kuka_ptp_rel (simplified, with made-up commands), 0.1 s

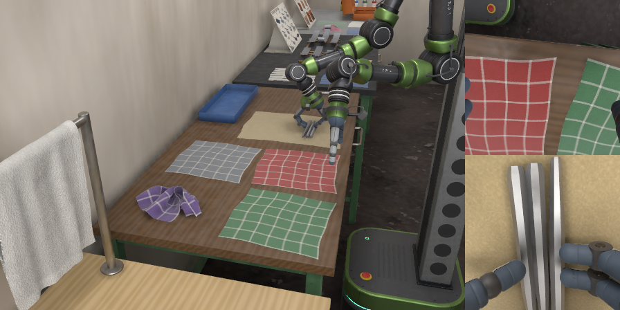R joints -27 18 57 18 -109 28, 433 -7 856, 2 0 -100, 100 -1 2, 27, tips 0 -22 129, 12 22 130, -12 22 130. L joints 33 -17 117 -33 -78 -122, 310 440 983, 0 0 -100, 0 100 0, 126, tips 0 75 145, 12 -74 147, -12 -74 147. Torso joints 813. Base. Camera 252 1702 1585, 26 -86 -45, -96 -28 -3

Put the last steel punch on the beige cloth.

R: PTP_REL {A1 -0.45, A2 -1.66, A3 3.61, A4 -0.91, A5 -0.36, A6 -0.04}
R: GRIP(27.5)
